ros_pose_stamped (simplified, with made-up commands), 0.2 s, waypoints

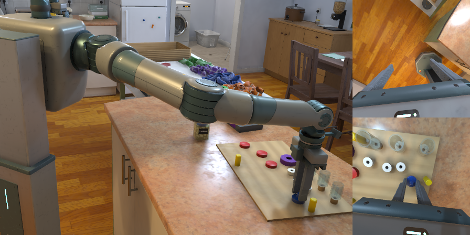R 116 -912 35, 0 0 -100, -83 -56 0, 30. L 458 311 306, 0 0 -100, 0 -100 0, 128. Base. Camera -928 -935 668, 85 36 -39, 41 -91 5
right_pose: {position: {x: 0.1161, y: -0.9120, z: 0.0353}, orientation: {x: 0.884, y: -0.468, z: 0.000, w: 0.000}}
right_gripper: {position: 0.0303}
left_pose: {position: {x: 0.4579, y: 0.3108, z: 0.3058}, orientation: {x: -1.000, y: 0.000, z: 0.001, w: 0.000}}
left_gripper: {position: 0.1280}
base: {forward: 0.0000, left: 0.0000, turn_left: 0.000}

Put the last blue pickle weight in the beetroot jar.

right_pose: {position: {x: 0.1161, y: -0.9121, z: 0.0351}, orientation: {x: 0.886, y: -0.464, z: -0.001, w: 0.000}}
right_gripper: {position: 0.0003}
left_pose: {position: {x: 0.4576, y: 0.3110, z: 0.3058}, orientation: {x: -1.000, y: 0.000, z: 0.000, w: 0.000}}
